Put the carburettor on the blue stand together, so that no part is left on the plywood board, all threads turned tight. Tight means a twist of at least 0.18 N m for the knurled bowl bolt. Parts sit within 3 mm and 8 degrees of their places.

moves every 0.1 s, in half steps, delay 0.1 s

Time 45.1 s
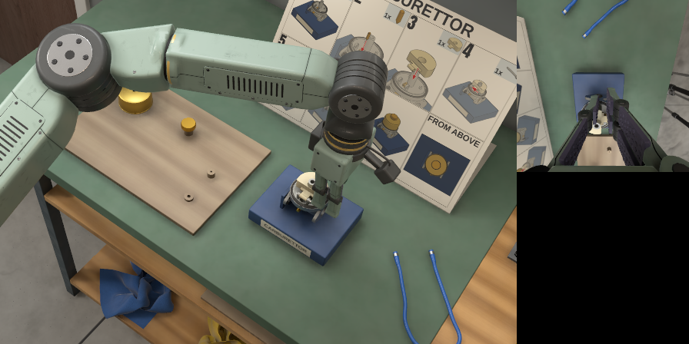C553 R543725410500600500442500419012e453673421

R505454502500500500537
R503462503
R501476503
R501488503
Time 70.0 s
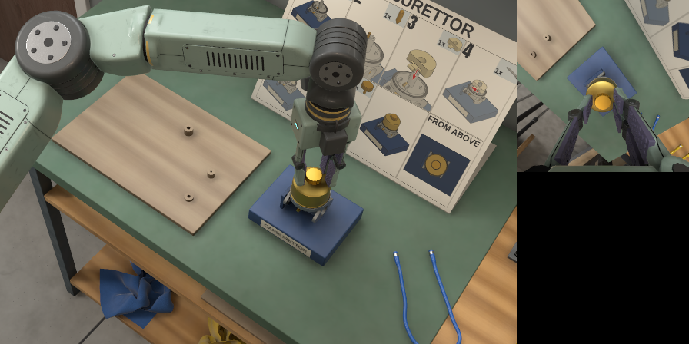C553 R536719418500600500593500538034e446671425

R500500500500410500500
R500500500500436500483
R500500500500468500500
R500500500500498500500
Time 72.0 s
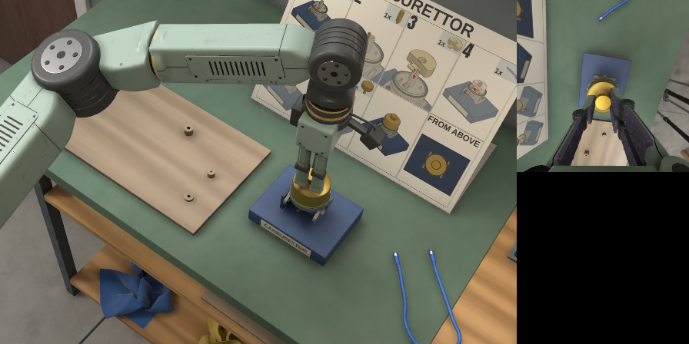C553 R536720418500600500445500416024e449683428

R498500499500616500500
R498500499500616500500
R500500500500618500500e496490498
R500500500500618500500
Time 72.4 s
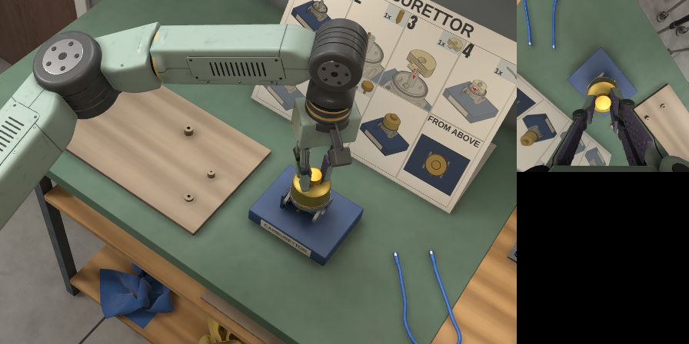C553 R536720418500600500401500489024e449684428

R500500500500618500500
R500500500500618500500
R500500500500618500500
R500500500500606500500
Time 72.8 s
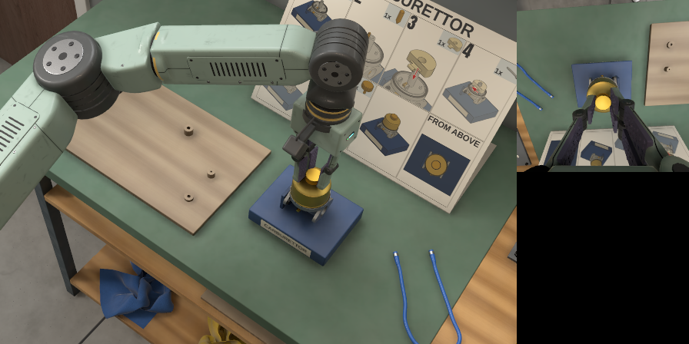C553 R536720418500600500430500572024e450684428

R500500500500566500500
R500500500500526500500
hold
hold
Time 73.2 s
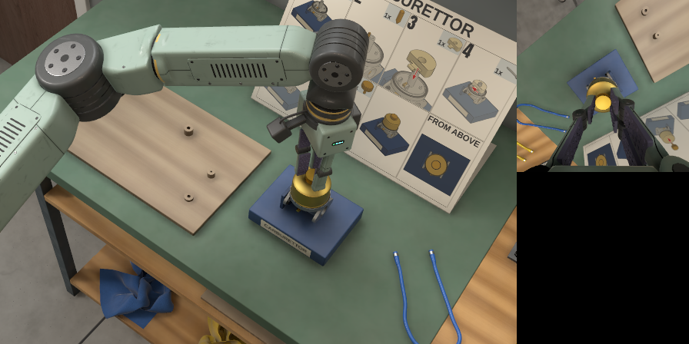C553 R536720418500600500464500593024e450685428

R500500500500498500510
R500500500500494500500
R500500500500476500500e493478497
R500500500500454500500e489466495
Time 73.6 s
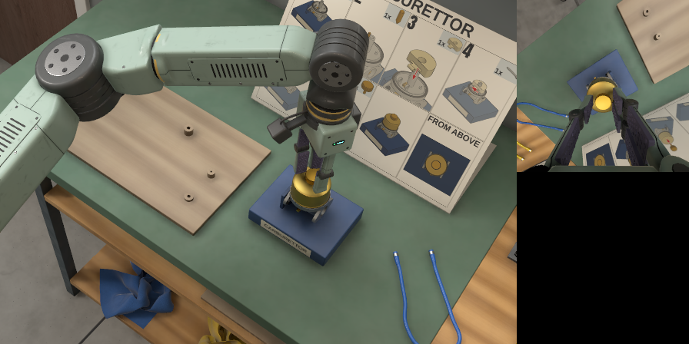C553 R536720418500600500460500592034e450685428

R499498502500422500500
R500500500500396500500
R500500500500386500500
R500500500500380500500
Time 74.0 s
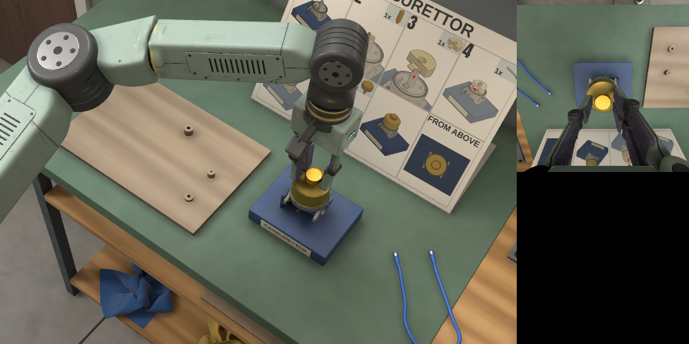C553 R536720418500600500413500550034e448679427

R500500500500380500500e496492498
R500500500500382500500
R500500500500382500500
R500500500500384500500
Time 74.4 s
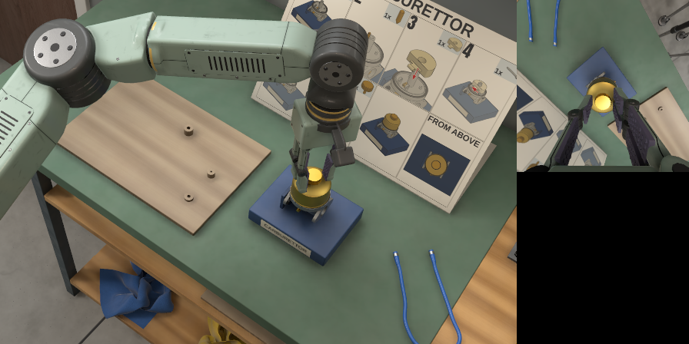C553 R536720418500600500407500463034e448677427

R500498500500382500500
R500500500500382500500
R500500500500380500500
R498500499500380500500e498488495
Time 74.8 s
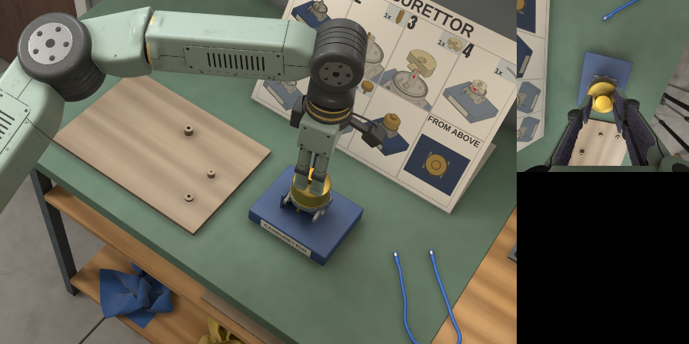C553 R536720418500600500472500404034e447673425

R500500500500384500500e501506503
R500500500500384500500e503508503
R500500500500382500500
R500500500502384501500e498500499
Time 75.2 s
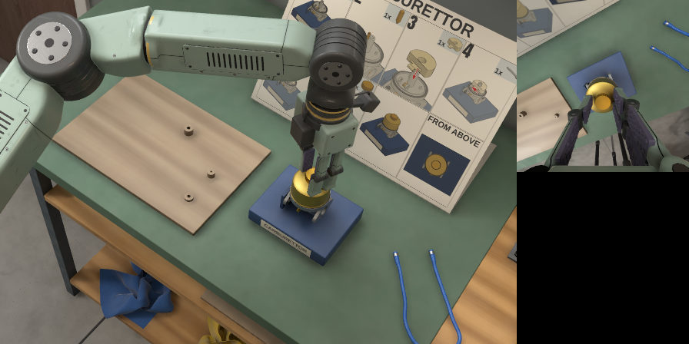C553 R536720418500600500557500418034e447672425

R500498500500382500500
R500500500500382500500e501498498
R500500500500380500500e504506502
R500502500500384500500
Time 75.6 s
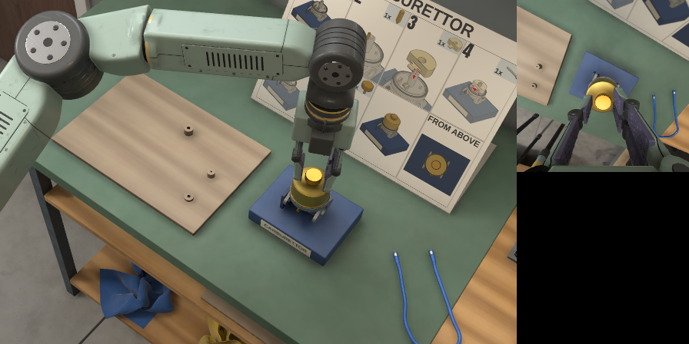C553 R536720418500600500600500495034e446671425

R499500502500384500500e504502502
R500498500500386500500e503506503
R500500500500408500500
R500500500500438500483
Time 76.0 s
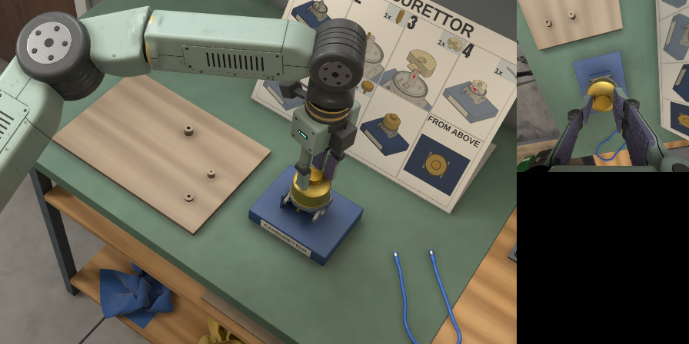C553 R536720418500600500570500572034e447672425

R500500500500468500500
R500500500500500500500
R500500500500550500500
R500500500500592500500
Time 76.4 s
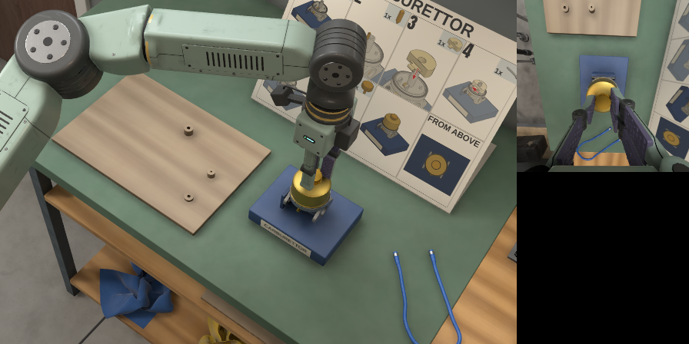C553 R536720418500600500559500580025e446671425

R500500500500614500500
R500500500500616500500
R500500500500618500500
R501500498500616500500
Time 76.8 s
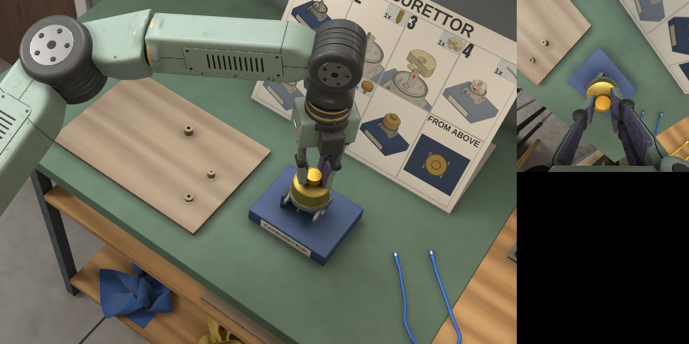C553 R536720418500600500600500508024e447675426

R501500498499614502504
R500500500499618502500
R500500500500620500500
R500500500500616500500
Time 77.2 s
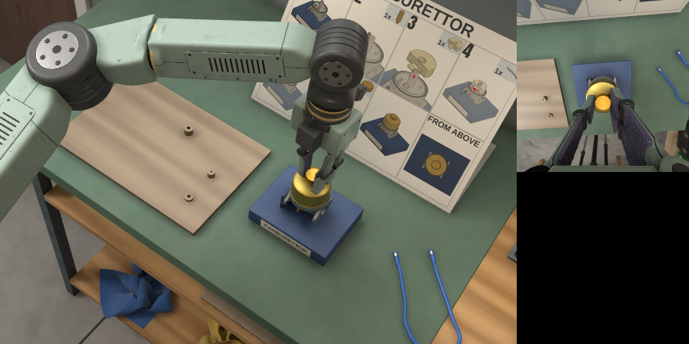C553 R536720418500600500569500427024e448678427

R500500500500616500500
R498500499500618500500
R498500499500616500500
R498500499500618500500
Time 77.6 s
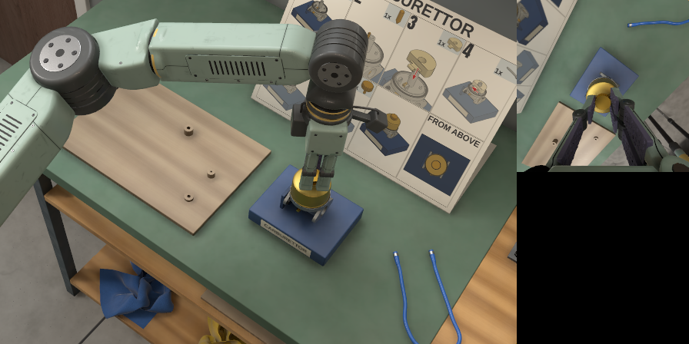C553 R536720418500600500487500401024e449681428

R500500500499618502500e499498497
R500500500499616502500
R500500500500616500500
R500500500500616500500
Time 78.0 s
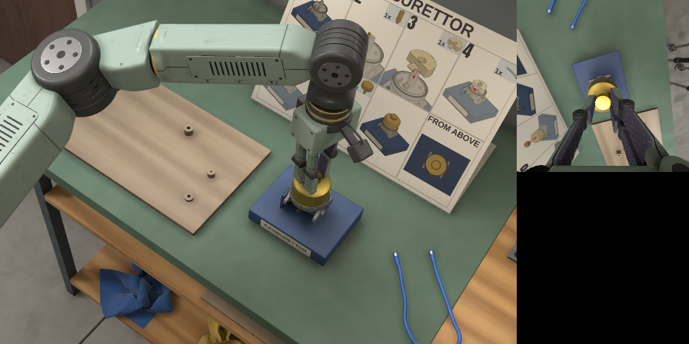C553 R536720418500600500415500447024e449682428

R500500500500618500500e498494499
R500500500500616500500
R499500502500618500500
R499500502500618500500
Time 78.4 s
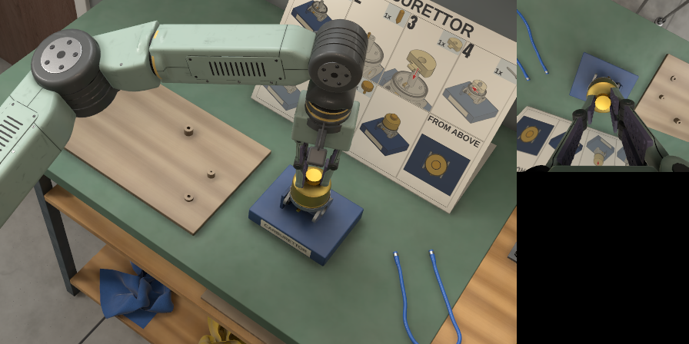C553 R536720418500600500406500534024e449683428

R500500500500616500500
R500500500500608500500
R500500500500566500500
hold
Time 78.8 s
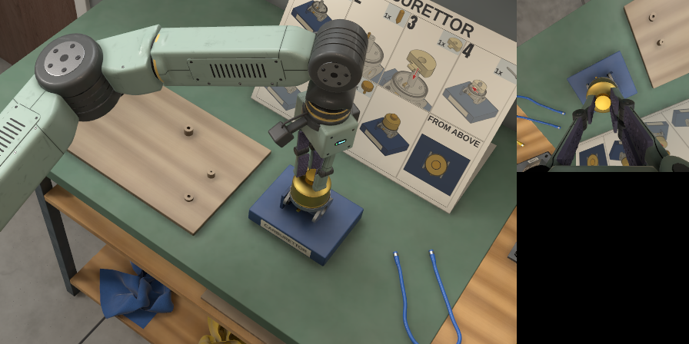C553 R536720418500600500460500592024e450685428

hold
R500500500500500500500
R500500500500500500510
Re496488498
R500500500500494500500e495480498
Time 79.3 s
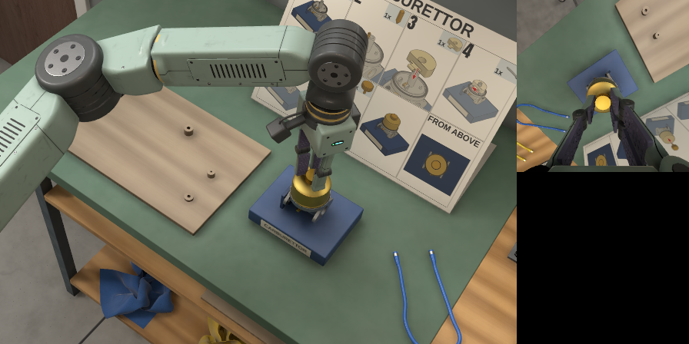C553 R536720418500600500464500593025e450685429

R500500500500476500500e493476497
R500500500500454500500
R500500500500422500500
R500500500500396500500
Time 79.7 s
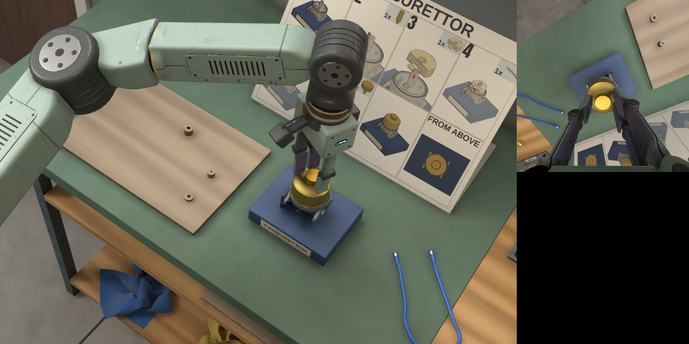C553 R536720418500600500448500585034e449681428

R500500500500386500500
R500500500500382500500
R500500500500382500500
R500500500500384500500e497492497
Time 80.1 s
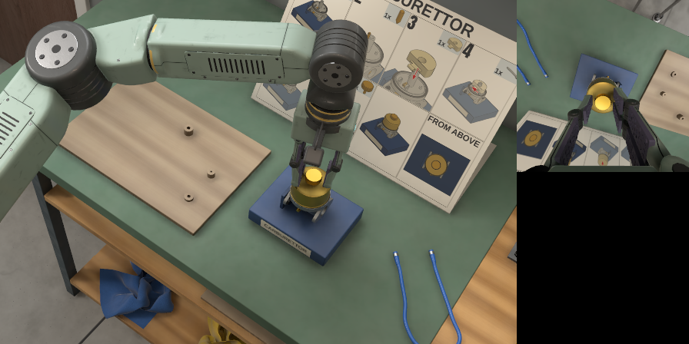C553 R536720418500600500401500517034e448678427

R500500500500384500500
R500500500500384500500
R500498500500382500500
R500500500500382500500
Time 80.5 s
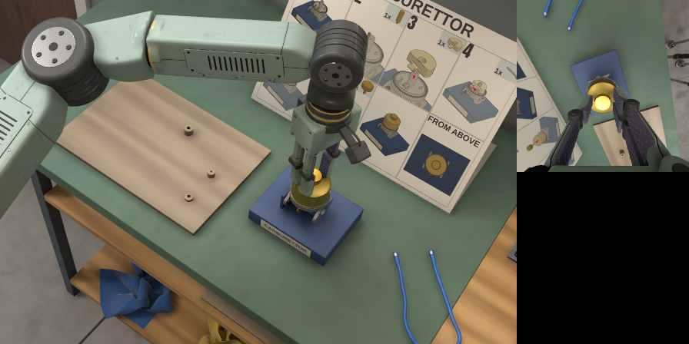C553 R536720418500600500425500434034e447675426

R500500500500384500500
R500500500500382500500e497488497
R500498500500380500500e499500502
R500500500500384500500e501506503
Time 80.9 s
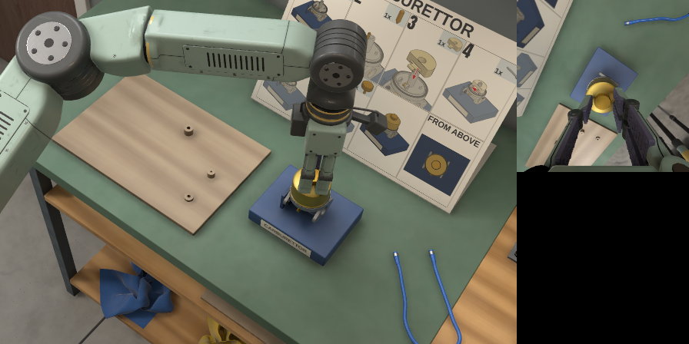C553 R536720418500600500506500400034e447671425

R499502502500382500500
R500500500500384500500e504504502
R500498500500382500500
R500502500500384500500e500498500
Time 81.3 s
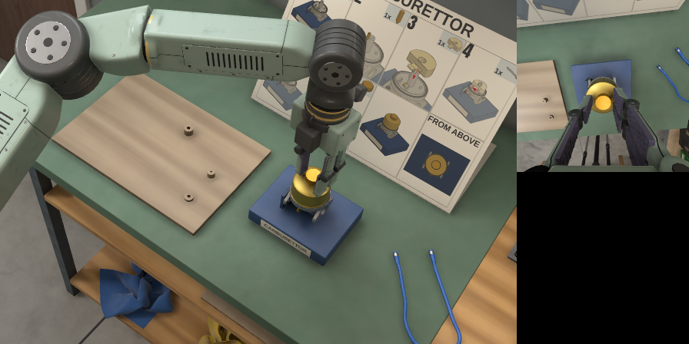C553 R536720418500600500582500442034e447672425

R500500500502382501500e502506501
R500500500500382500500
R500500500500382500500e501496498
R500498500500386500500e502504501
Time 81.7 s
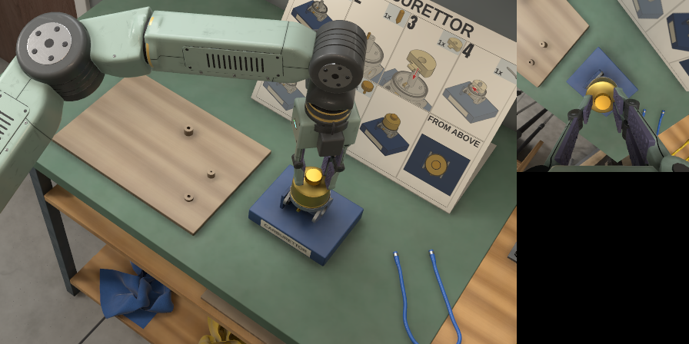C553 R536720418500600500596500527034e446672425

R500500500500408500500
R500500500500438500483
R500500500500468500500
R500500500500500500500
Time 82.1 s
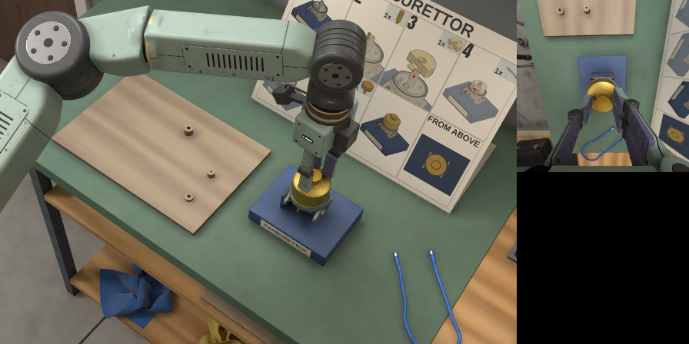C553 R536720418500600500557500582033e446671425

R500500500500550500500
R500500500500594500500
R500500500500612500500
R500500500499616502500
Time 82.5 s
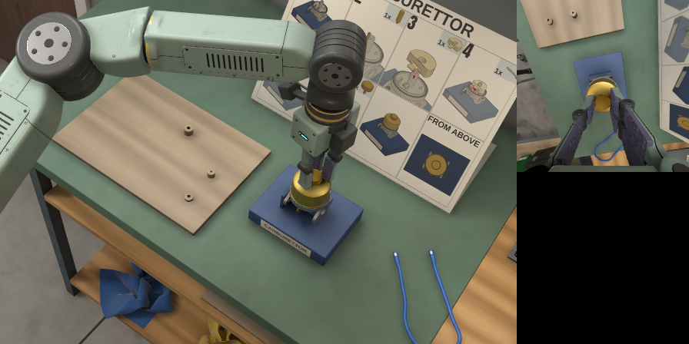C553 R536720418500600500580500559024e447673425

R500500500499614502500
R500500500500616500500
R500500500498618499500
R500500500500616500500
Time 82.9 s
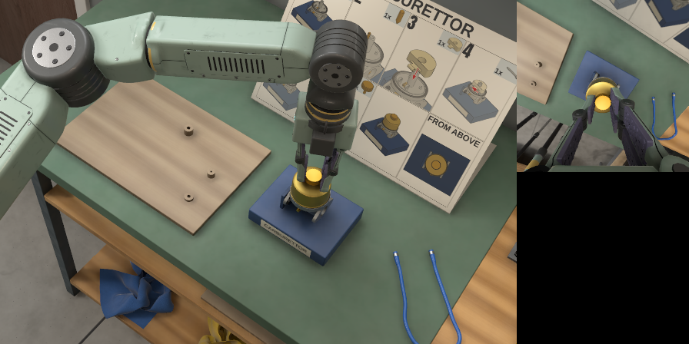C553 R536720418500600500597500475024e448677427

R500500500500616500500
R500500500500616500500
R500500500500618500500
R500500500500616500500
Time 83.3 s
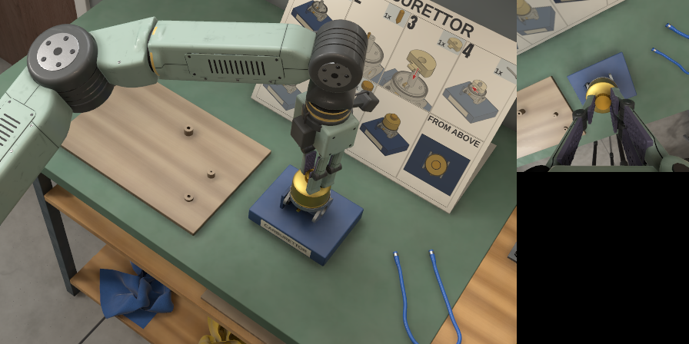C553 R536720418500600500541500409024e448680428

R500500500500618500500
R500500500500616500500
R500500500500618500500e500496500
R500500500500618500500
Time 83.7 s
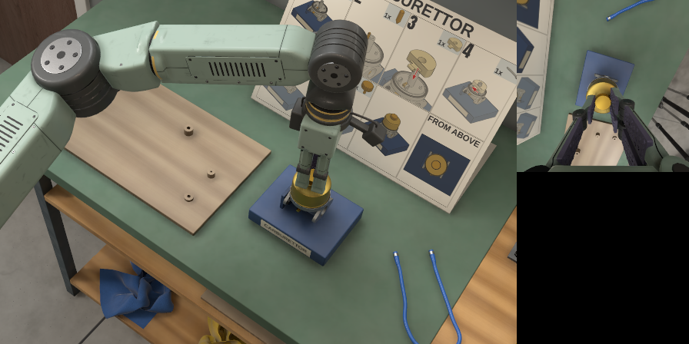C553 R536720418500600500456500410024e449683428

R500500500500618500500
R500500500500618500500
R500500500500616500500e499490497
R500500500500614500500
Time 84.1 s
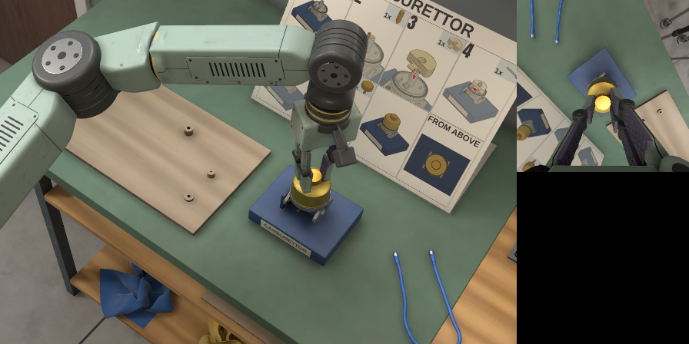C553 R536720418500600500402500480024e449684428

R500500500500618500500
R500500500500618500500
R500500500500618500500
R500500500500610500500e495486498
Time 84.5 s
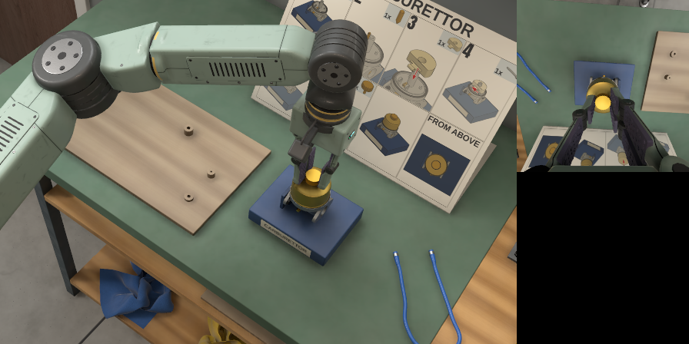C553 R536720418500600500422500563024e449684428

R500500500500568500500
R500500500500522500500
hold
hold
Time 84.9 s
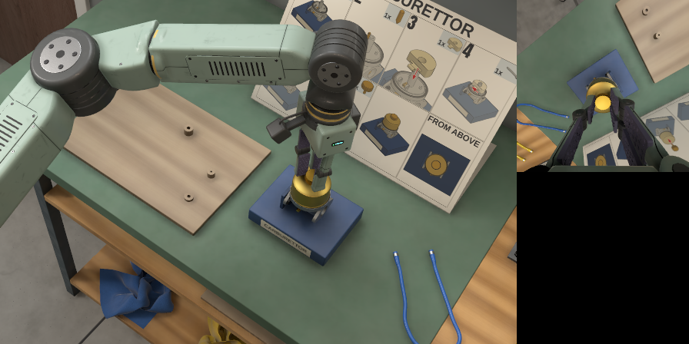C553 R536720418500600500464500593024e449682428

R500500500500498500510
R500500500500494500500
R500500500500476500500
R500500500500452500500
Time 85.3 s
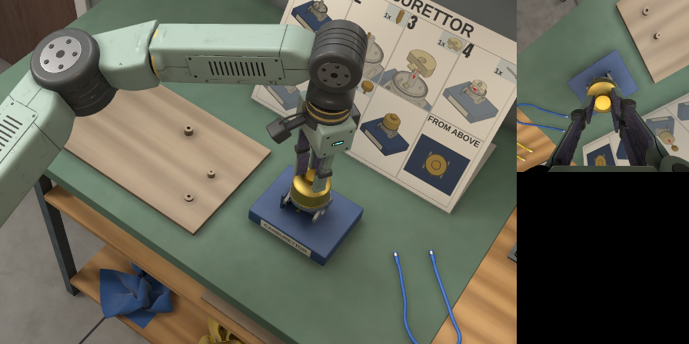C553 R536720418500600500463500593031e449682428

R500500500500422500500
R500500500500396500500
R500500500500384500500
R500500500500382500500
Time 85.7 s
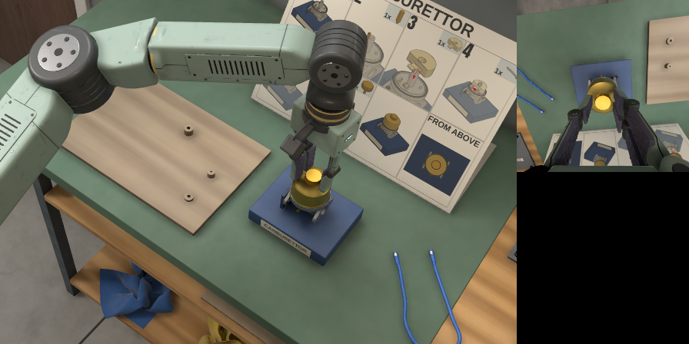C553 R536720418500600500419500559034e448680428

R500498500500384500500
R500498500500382500500
R500500500500382500500
R500500500500382500500e495474491
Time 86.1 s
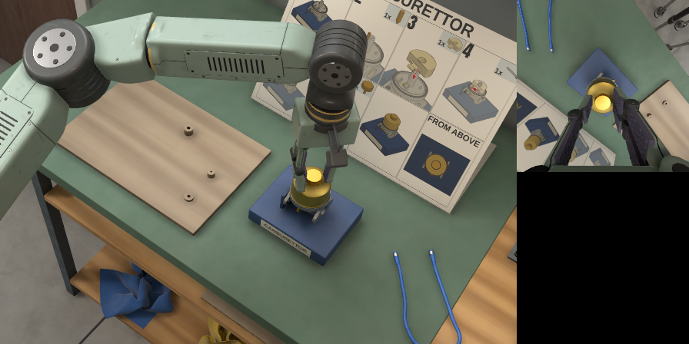C553 R536720418500600500404500473034e447677427

R500500500500384500500
R500500500500382500500
R500500500500380500500e500500500
R500498500500380500500
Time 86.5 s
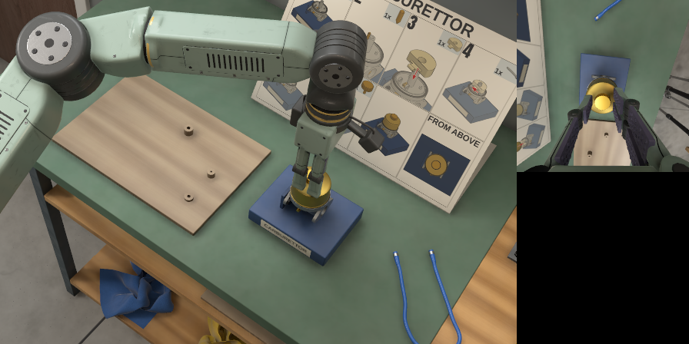C553 R536720418500600500460500408034e447672425

R500500500500382500500e500500500
R499500502500384500500e499504502
R500502500500384500500
R500500500500382500500e499502502
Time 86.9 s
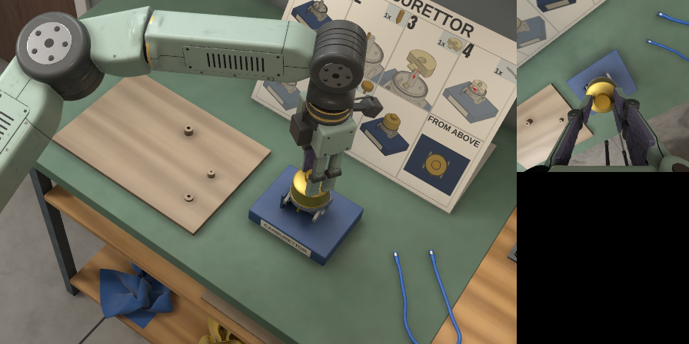C553 R536720418500600500547500412034e447672425

R500498500500382500500
R499502502500384500500e500498500
R500500500500384500500e503508503
R501500498500382500500
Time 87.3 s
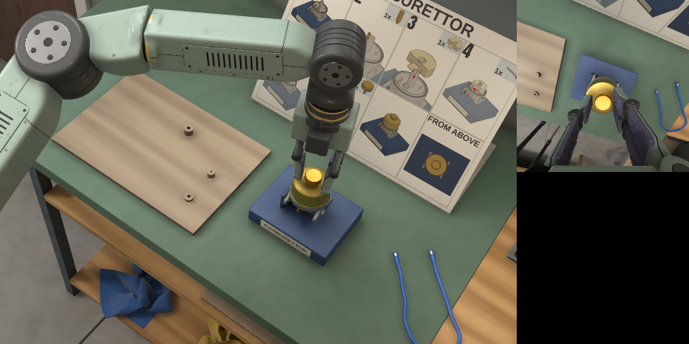C553 R536720418500600500598500482034e446671425

R500500500500382500500e502502501
R500498500500386500500e504506502
R499500502500410500500
R500500500500436500483
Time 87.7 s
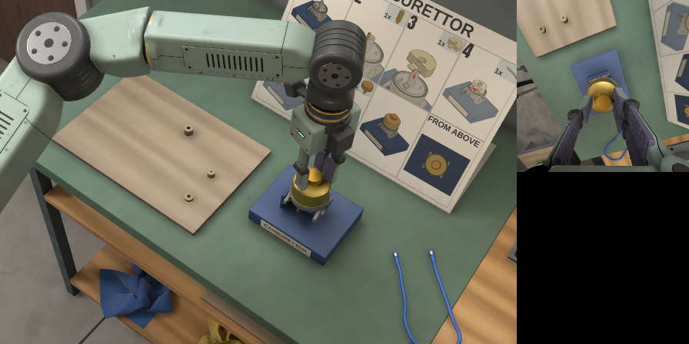C553 R536720418500600500576500565034e446672425

R500500500500468500500
R500500500500498500500
R500500500499548502500
R500500500500592500500
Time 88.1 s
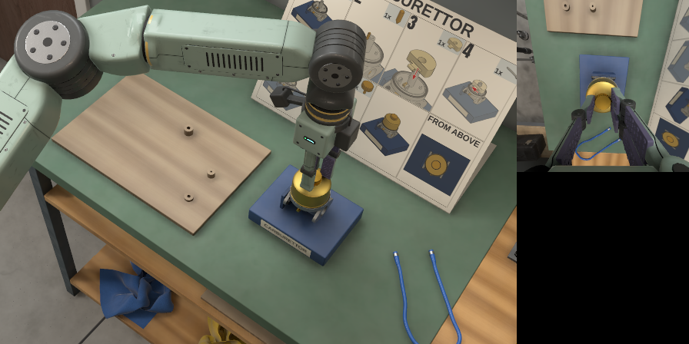C553 R536720418500600500555500583025e446671425

R500500500500614500500
R500500500500618500500
R500500500500618500500
R500500500498618499500
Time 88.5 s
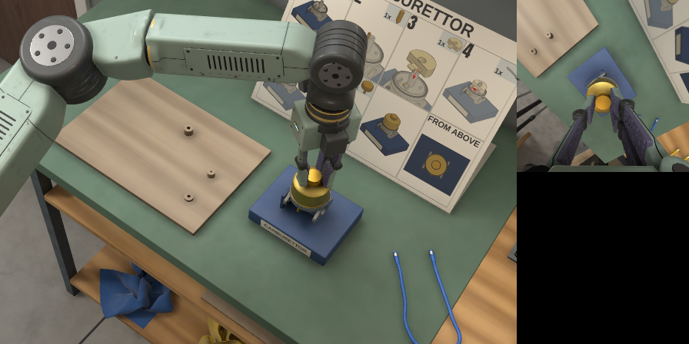C553 R536720418500600500598500520024e447675426

R500500500498616499500
R500500500500616500500
R500500500500618500500
R500500500500618500500
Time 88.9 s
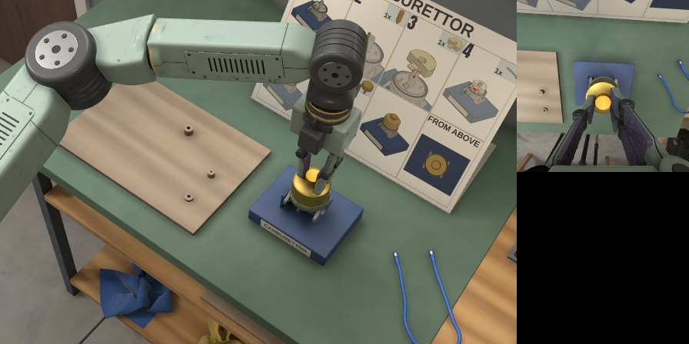C553 R536720418500600500577500437024e448679427

R500500500500616500500
R500500500500616500500
R500500500500616500500
R500500500500616500500
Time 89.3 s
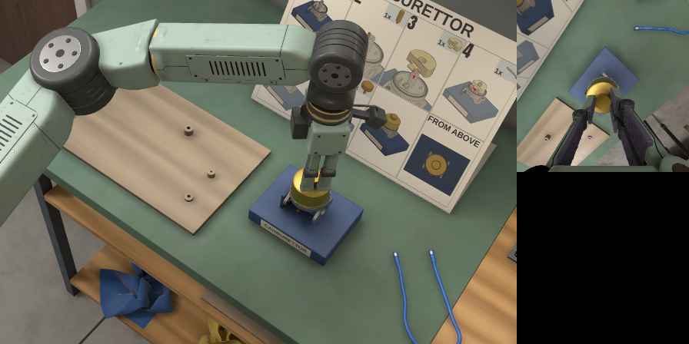C553 R536720418500600500498500400024e449682428

R500500500500616500500e498496499
R498500499500618500500
R498500499500616500500
R500500500500616500504
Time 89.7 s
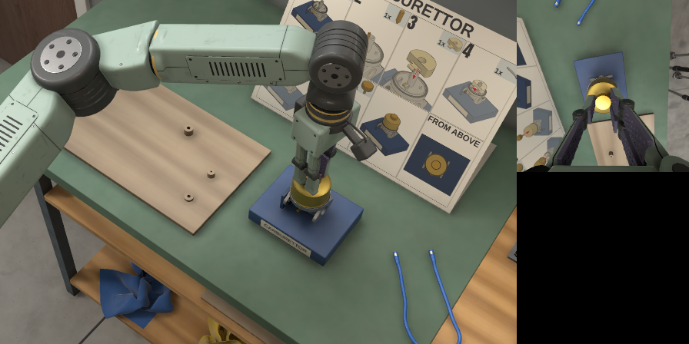C553 R536720418500600500421500439024e449682428

R500500500500618500500e498494499
R500500500500616500500
R500500500500620500500
R500500500500618500500
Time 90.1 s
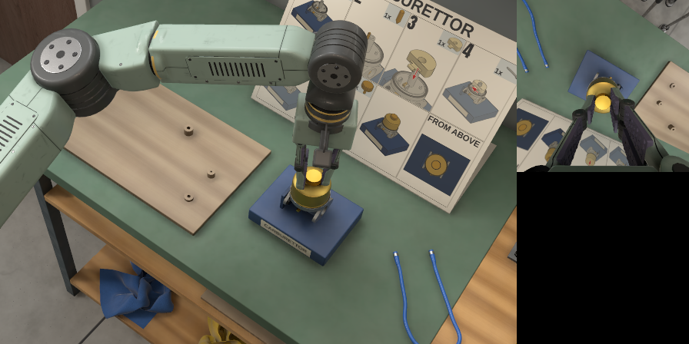C553 R536720418500600500403500523025e449683428

R500500500500618500500
R500500500500608500500
R500500500500568500500
R500500500500524500500
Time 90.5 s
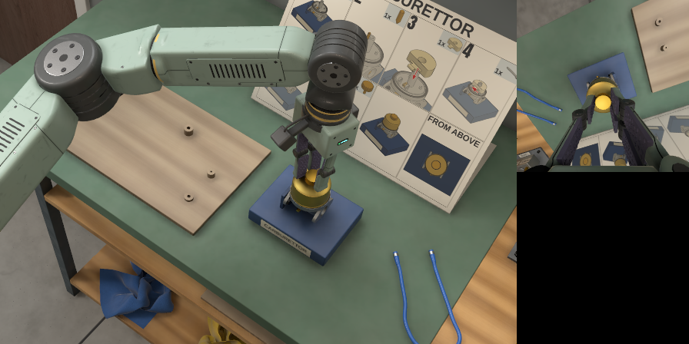C553 R536720418500600500455500589025e450685429

hold
hold
R500500500500512500500
R500500500500522500500
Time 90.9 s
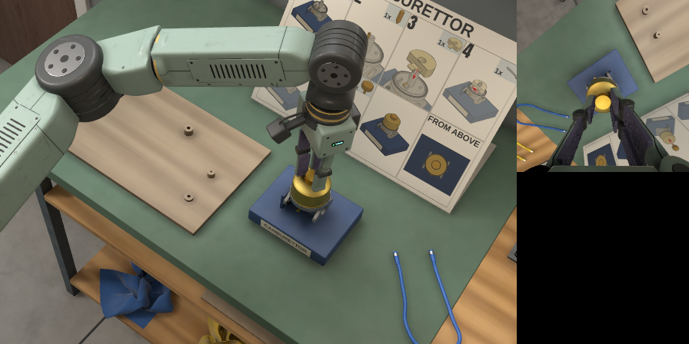C553 R536720418500600500464500593024e450686429

R500500500500516500500
hold
hold
R500500500500502500521
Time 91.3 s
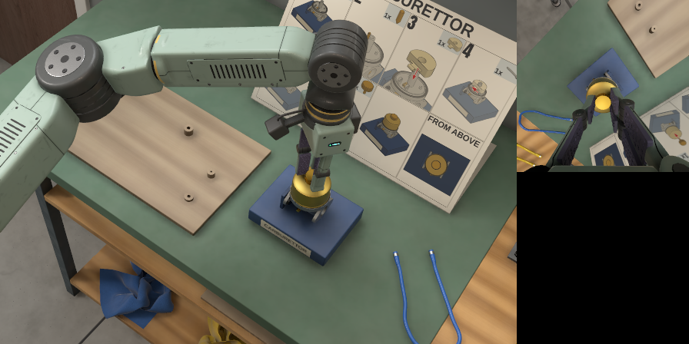C553 R536720418500600500473500596024e450686429

hold
hold
hold
hold
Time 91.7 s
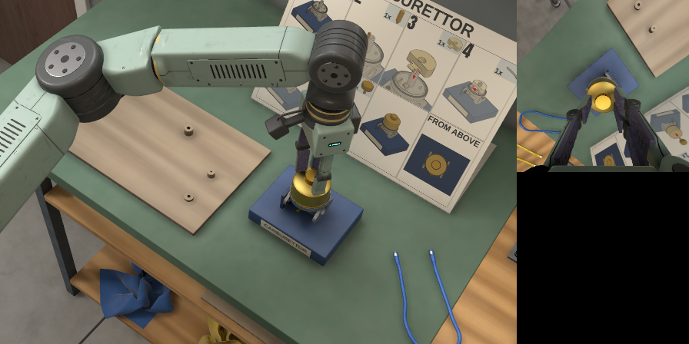C553 R536720418500600500474500597041e450686429

hold
R500498500
R500488500
R500474500500500500535
R496456498
